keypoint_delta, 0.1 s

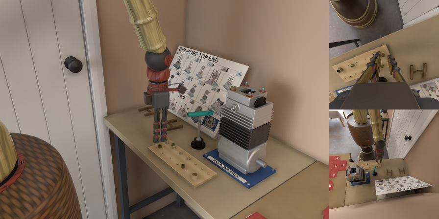R -20 501 824, 0 100 0, -28 0 96, 22. Base. Camera 562, 0 44 90, 100 0 0

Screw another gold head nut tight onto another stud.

R500509499500501506501501497
